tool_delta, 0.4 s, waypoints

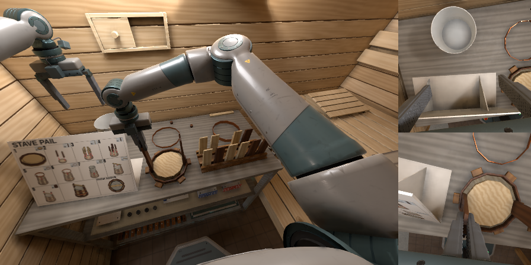R -243 458 365, 0 100 0, 97 0 24, 7. L -483 309 485, 0 100 0, 97 0 24, 128. Base. Camera 1508, 0 71 71, 100 0 0

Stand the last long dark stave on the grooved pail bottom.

R500501501500500500519 L500500500 B500500500
